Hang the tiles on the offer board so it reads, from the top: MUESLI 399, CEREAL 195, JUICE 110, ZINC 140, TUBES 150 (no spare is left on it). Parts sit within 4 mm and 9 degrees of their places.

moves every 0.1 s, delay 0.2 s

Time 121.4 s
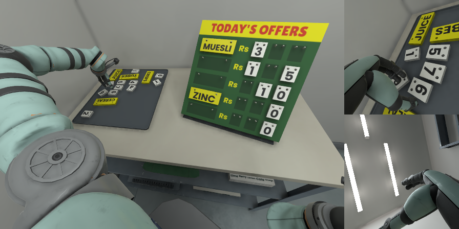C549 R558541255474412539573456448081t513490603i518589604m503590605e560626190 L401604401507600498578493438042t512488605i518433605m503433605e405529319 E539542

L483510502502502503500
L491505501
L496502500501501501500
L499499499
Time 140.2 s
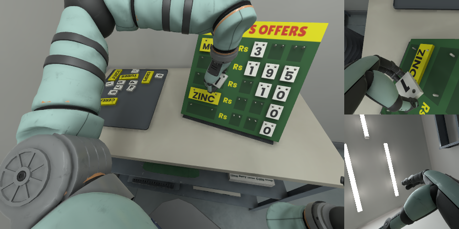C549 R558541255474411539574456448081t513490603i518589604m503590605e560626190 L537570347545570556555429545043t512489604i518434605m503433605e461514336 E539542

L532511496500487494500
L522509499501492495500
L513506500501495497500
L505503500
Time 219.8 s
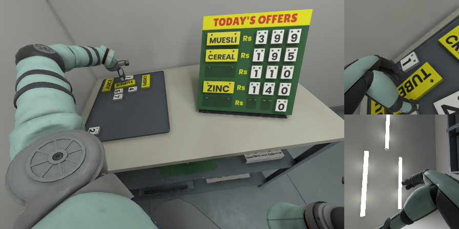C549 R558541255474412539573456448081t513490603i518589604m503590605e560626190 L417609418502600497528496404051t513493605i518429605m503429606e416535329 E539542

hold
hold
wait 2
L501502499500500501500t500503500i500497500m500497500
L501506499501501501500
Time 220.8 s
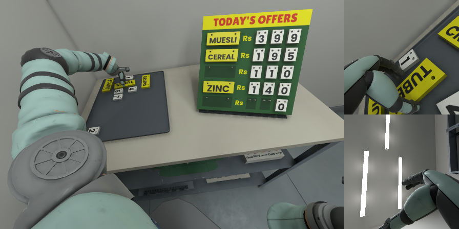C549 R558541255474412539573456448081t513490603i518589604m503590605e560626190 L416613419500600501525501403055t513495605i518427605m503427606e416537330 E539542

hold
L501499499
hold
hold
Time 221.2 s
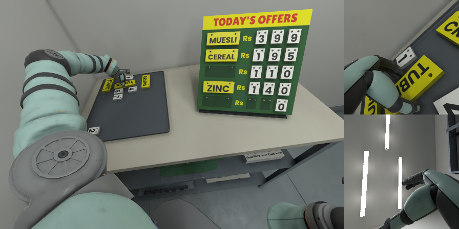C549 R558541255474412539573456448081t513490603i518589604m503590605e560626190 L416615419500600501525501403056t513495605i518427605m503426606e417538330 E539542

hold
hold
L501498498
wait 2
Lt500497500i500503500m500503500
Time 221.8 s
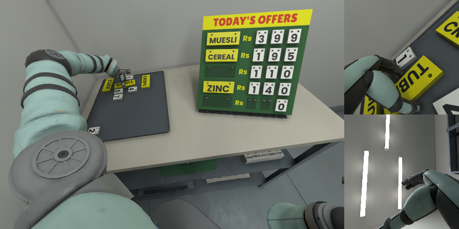C549 R558541255474412539573456448081t513490603i518589604m503590605e560626190 L417616419500600501525501403056t513495605i518427605m503426606e417538331 E539542

L501499498t500495500i500505500m500505500
Li500505500
L500498498t500495500i500505500m500505500
L500496498t500496500i500505500m500505500
L500493498t500496500i500505500m500505500
L500489498t500501500i499500500m500503500
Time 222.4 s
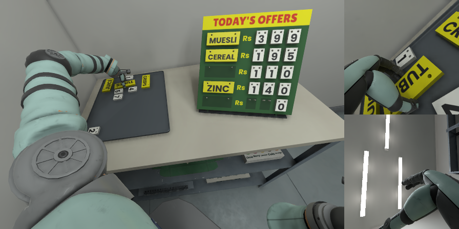C549 R558541255474412539573456448081t513490603i518589604m503590605e560626190 L417616419500600501525501403047t513491605i518431605m503430606e417538331 E539542

L501486498500499500500t500493499i499504499m500502499
L507483495499495497500t501485498i499508499m500503499
L514480491498491494500t501478496i500512498m500505498
L521479488498486492500t501480497m500506499
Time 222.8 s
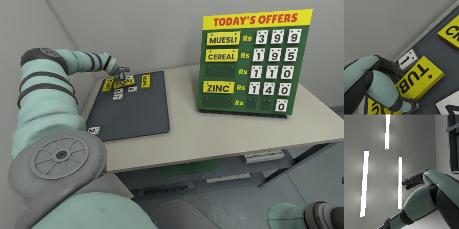C549 R558541255474412539573456448081t513490603i518589604m503590605e560626190 L417612419500600500526500403045t513491605i518433605m503433606e416536330 E539542

L526479484498483490500t501480496i500514498m500508498
L532479479498479489500t501480497
L537480476497476488500
L539483473498475487500
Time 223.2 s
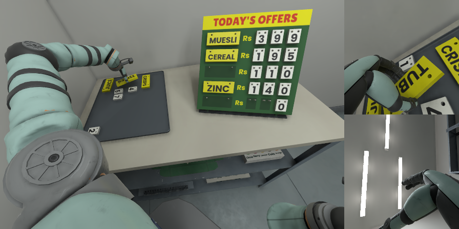C549 R558541255474412539573456448081t513490603i518589604m503590605e560626190 L426604415512599499544494410043t513489604i518434605m503433605e413531327 E539542

L540486471498475487500
L541489470498475488500
L542491469499475488500
L543492467499475488500
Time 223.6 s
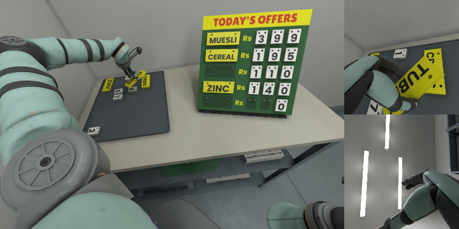C549 R558541255474412539573456448081t513490603i518589604m503590605e560626190 L443597404530595505572481433043t512489604i518434605m503433605e411527324 E539542

L543493466499474488500e509494505
L543494466499474488500
L543494465499475488500
L543494464499475489500
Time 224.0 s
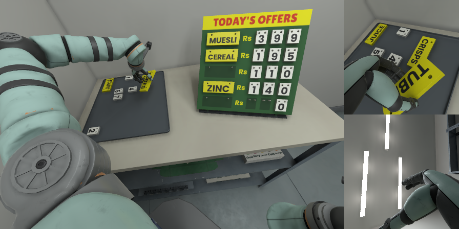C549 R558541255474412539573456448081t513490603i518589604m503590605e560626190 L462594391542589519587466465043t512489604i518434605m503433605e413526325 E539542

L544494464499474489500
L545495464499474489500
L545495464499474489500e528496514
L545496464499474489500
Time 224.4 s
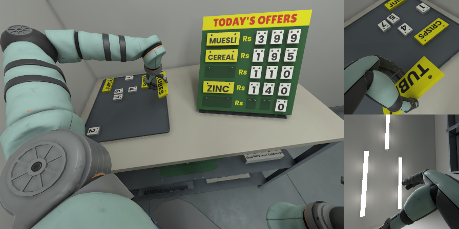C549 R558541255474412539573456448081t513490603i518589604m503590605e560626190 L484591375546580540586449504043t512489604i518434605m503433605e422524331 E539542

L545497465499474489500
L546499467499474489500
L547501470500474489500
L548504473500474489500
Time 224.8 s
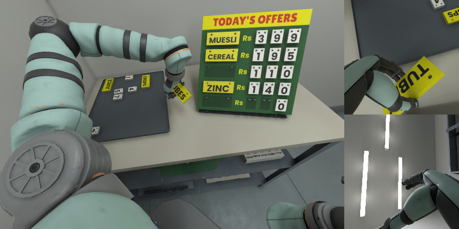C549 R558541255474412539574456448081t513490603i518589604m503590605e560626190 L501589362540573555571437532043t512489604i518434605m503433605e433523335 E539542

L547507476499475489500
L545511482499477489500
L541514489500479490500
L534515496500483491500e533515501
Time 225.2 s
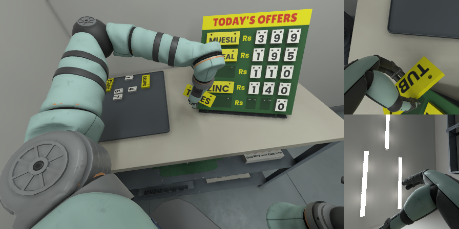C549 R558541255474411539574456448081t513490603i518589604m503590605e560626190 L521591352526568569542428555043t512489604i518434605m503433605e452527340 E539542

L527516501500487493500
L518513502500492495500
L511510502500496497500
L505505501500498498500
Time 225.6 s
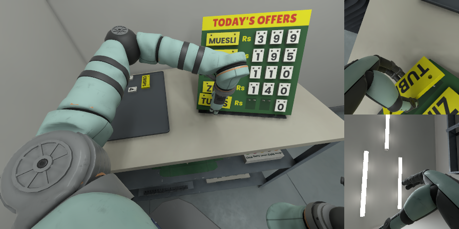C549 R558541255474411539574456448081t513490603i518589604m503590605e559626190 L536598351514565575516424563043t512489604i518434605m503433605e467534342 E539542

L501501500
hold
hold
hold
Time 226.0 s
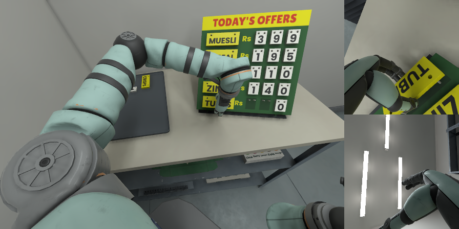C549 R558541255474412539574456448081t513490603i518589604m503590605e560626190 L539601351513564576511423563043t512489604i518434605m503433605e469537342 E539542

hold
hold
L499499500
hold
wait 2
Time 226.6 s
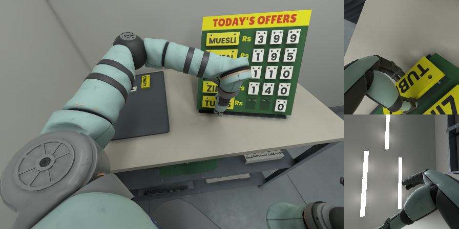C549 R558541255474412539574456448081t513490603i518589604m503590605e560626190 L539601352513564575511423563043t512489604i518434605m503433605e469537342 E539542

hold
L499499501500499500500
L499500502500498500500
L499502503
L500502503
L500502503
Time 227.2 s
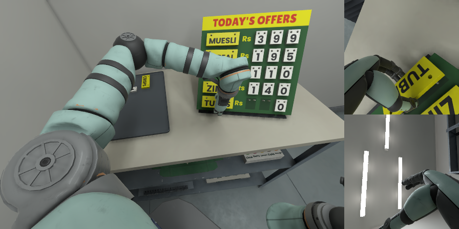C549 R558541255474412539574456448081t513490603i518589604m503590605e560626190 L538602353512564576510423564043t512489604i518434605m503433605e469537342 E539542

L500502503
L501502503
L501502503
L500502503
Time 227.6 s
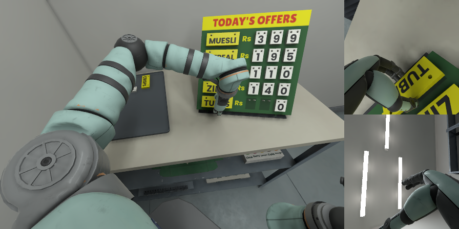C549 R558541255474412539574456448081t513490603i518589604m503590605e560626190 L539604355512564576510423564043t512489604i518434605m503433605e469539342 E539542

L500502503
L500500502
hold
hold
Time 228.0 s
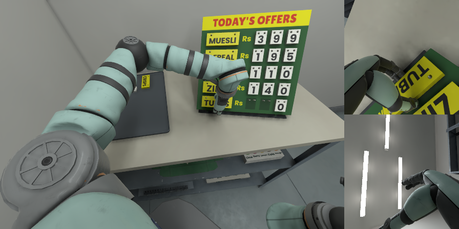C549 R558541255474412539574456448081t513490603i518589604m503590605e560626190 L539605356512564576510423564043t512489604i518434605m503433605e470540342 E539542

Lt502481497i500512498m500506499
L500498498t501492500i500505500m500503500
Lt500501500i500499500m500499500
Lt500501500
L499498499t500501500i500498500m500498500
L499498498t500502500i500498500m500498500
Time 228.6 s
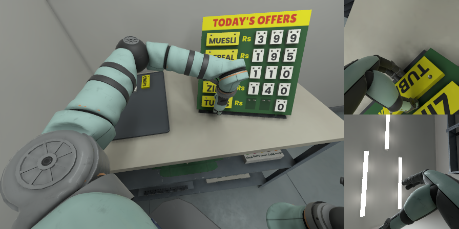C549 R558541255474412539574456448081t513490603i518589604m503590605e560626190 L539605356512564576510423563046t512491605i518432605m503432605e470540342 E539542

L499496496t500503500i500497500m500496500
L499493493i500497500m500497500
L498488488i500498500
L495485484
L488484487499502502500
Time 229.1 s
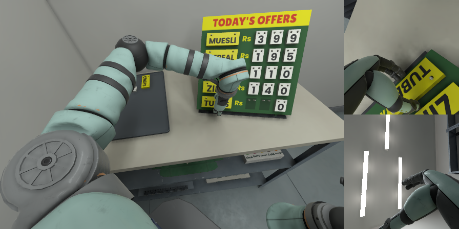C549 R558541255474412539573456448081t513490603i518589604m503590605e560626190 L539604355512564576510423563051t512493605i518430605m503429605e469539342 E539542

L480483492497505503500t500499500
L468483497495508504500
L459483502493510505500
L450485509492512506500
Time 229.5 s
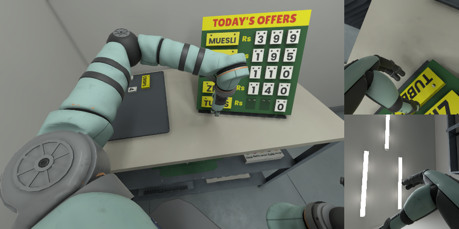C549 R558541255474411539574456448081t513490603i518589604m503590605e559626190 L534597350514566574514425564053t512494605i518429605m503428605e464534342 E539542

L444489515492514507500
L442494520492515508500
L443498524492514508500
L445501526492513508500
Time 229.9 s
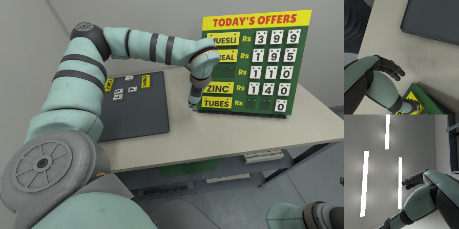C549 R558541255474412539573456448081t513490603i518589604m503590605e560626190 L513592353521575563532434568052t512493605i518429605m503428605e444529340 E539542

L445502528492514508500
L445503529493514507500
L446504529493514507500
L446504529493514508500
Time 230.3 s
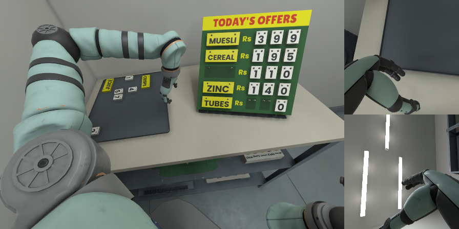C549 R558541255474412539573456448081t513490603i518589604m503590605e560626190 L489593364524584548554447566052t512493605i518429605m503428605e427527334 E539542

L446505529494513509500
L446505529494513509500
L447505529493514509500
L447505529493514509500
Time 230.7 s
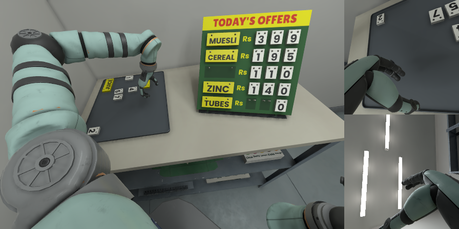C549 R558541255474412539573456448081t513490603i518589604m503590605e560626190 L465595377523591533572461558052t512493605i518429605m503428605e420527330 E539542

L447506529493514510500e508503505
L446507529493515511500e512505508
L448507529494515510500e513509509
L452509525494514509500
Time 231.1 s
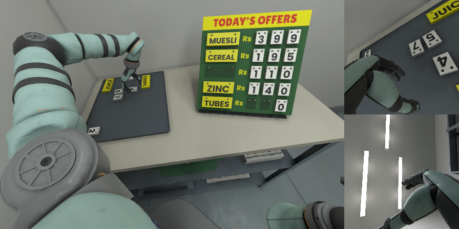C549 R558541255474412539573456448081t513490603i518589604m503590605e560626190 L441599389517597517587477544052t512493605i518429605m503428605e420529331 E539542

L457512521495512509500
L466514516496510508500
L475514510497508506500
L484512506499506504500
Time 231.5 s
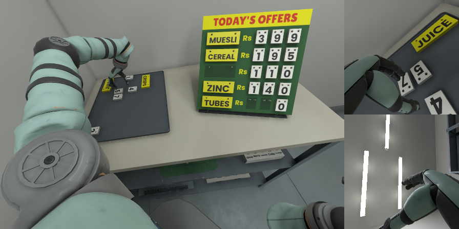C549 R558541255474412539573456448081t513490603i518589604m503590605e560626190 L420604400506600504596493527052t512493605i518429605m503428605e426534335 E539542

L490508503500504503500
L495503500
hold
hold
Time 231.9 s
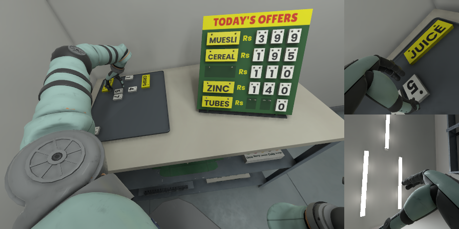C549 R558541255474412539573456448081t513490603i518589604m503590605e560626190 L411610403500600500598500518052t512493605i518429605m503428605e429540337 E539542

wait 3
L501498498
hold
hold
L501501499t500502500i500497500m500498500
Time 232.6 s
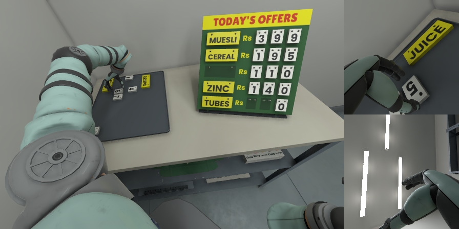C549 R558541255474412539573456448081t513490603i518589604m503590605e560626190 L411610403500600500598500518052t512493605i518429605m503428605e429540337 E539542

L501505498499499500500
L501506498
L501506499
L500505499
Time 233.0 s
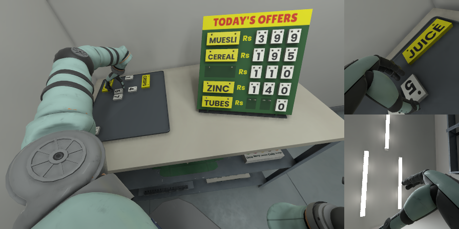C549 R558541255474412539573456448081t513490603i518589604m503590605e560626190 L411612403500600499598500519055t512494605i518426605m503427605e430541338 E539542

L500503498
L500501498
hold
hold
